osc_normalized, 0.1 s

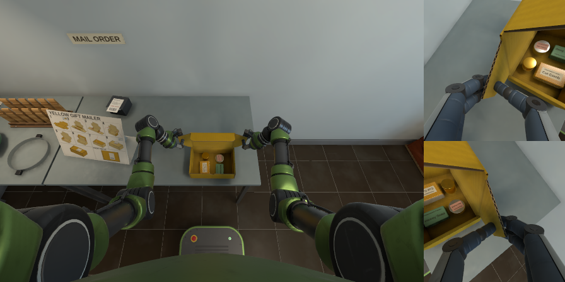R 596 -173 185, 49 38 -78, 83 -46 30, 0, tips 0 -6 141, 12 7 144, -12 11 145. L 601 160 185, 48 -39 -79, -85 -43 -30, 0, tips 0 7 142, 12 -6 144, -12 -10 145. Base. Head 0 60. Camera 102 0 1036, 50 0 -87, 0 -100 0

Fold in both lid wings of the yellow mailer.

[-0.028, 0.006, 0.000, 0.025, 0.001, -0.105, 1.00, 0.000, 0.000, 0.000, 0.000, 0.000, 0.000, 0.000, 0.000, 0.000, -0.033, -0.006, 0.000, -0.024, -0.014, 0.117, 1.00, 0.000, 0.000, 0.000, 0.000, 0.000, 0.000, 0.000, 0.000, 0.000, 0.000, 0.000, 0.000, 0.000, 0.000]
